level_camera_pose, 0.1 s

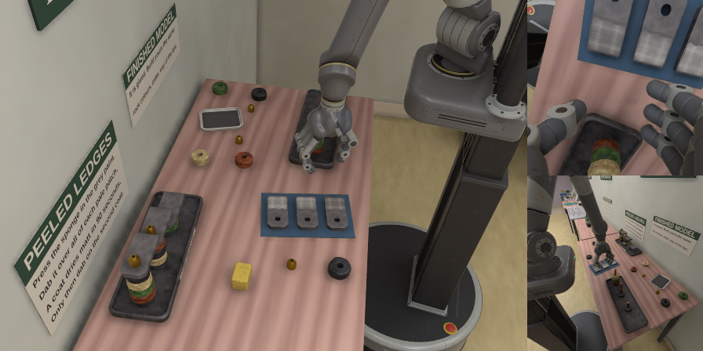R 186 907 1024, 0 100 1, -98 0 -18, 67, tips 0 -46 176, 30 44 178, 0 45 178, -30 44 178. Base. Camera 1027, 1 69 72, 100 -2 0
R546727506500600501402500482067t500500500i500500500m500500500r500500500 B500500500

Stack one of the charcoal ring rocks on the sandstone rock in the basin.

R548728493500600500402500482068t500499500
